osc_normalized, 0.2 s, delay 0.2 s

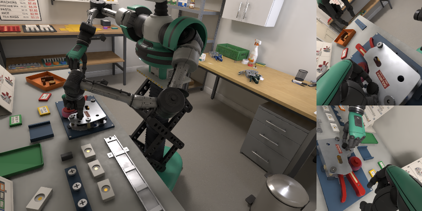R 392 -133 144, 0 1 -100, 84 55 1, 19, tips 15 23 125, 15 71 126, 7 43 74, -10 40 66, -21 39 59. L 468 87 54, 1 0 -100, 12 99 0, 16, tips 15 -25 125, 15 -69 126, 6 -43 74, -10 -40 66, -22 -39 59. Base. Camera 632 815 537, -54 -67 -51, -81 58 10

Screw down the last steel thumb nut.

[0.000, 0.000, 0.000, 0.000, 0.000, 0.000, 0.59, 0.000, 0.000, 0.000, 0.000, 0.000, 0.000, 0.000, 0.000, 0.000, 0.000, 0.000, 0.000, 0.000, 0.000, 0.000, 0.000, 0.000, 0.000, 0.000, 0.000, 0.000, 1.00, 0.003, -0.068, -0.018, 0.009, 0.064, -0.021, 0.000, 0.000, -0.020, 0.000, 0.001, -0.018, 0.003, 0.002, -0.017, 0.000, 0.000, 0.000]
